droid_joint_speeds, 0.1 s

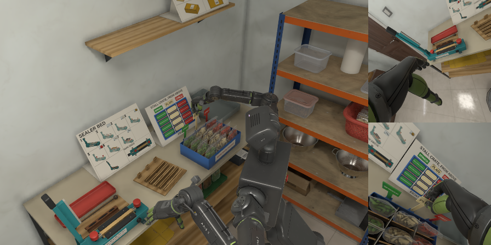R joints 92 84 -84 100 65 -62 40, 503 -498 219, 11 -4 -99, 94 -32 12, 0, tips 15 41 124, 25 52 125, 5 53 125, -9 38 58, -21 39 53. L joints 50 112 -15 131 106 -76 33, 308 359 345, 0 0 -100, -100 0 0, 96, tips 15 12 123, 21 -106 124, 4 -106 125, -13 -107 122, -28 -104 102. Torso joints 397. Base. Camera -59 1019 1361, 31 -74 -60, -93 -37 -4

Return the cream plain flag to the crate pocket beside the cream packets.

[-0.03, 0.01, -0.01, 0.00, -0.01, 0.04, 0.01, 1.00, 0.000, 0.000, 0.000, 0.000, 0.000, 0.000, 0.000, 0.000, 0.000, 0.000, 0.000, 0.000, 0.000, 0.000, 0.000, -0.02, -0.01, 0.02, 0.00, 0.00, 0.00, 0.01, 0.00, 0.000, 0.000, 0.000, 0.000, 0.000, 0.000, 0.000, 0.000, 0.000, 0.000, 0.000, 0.000, 0.000, 0.000, 0.000, 0.000, 0.000, 0.000, 0.00]
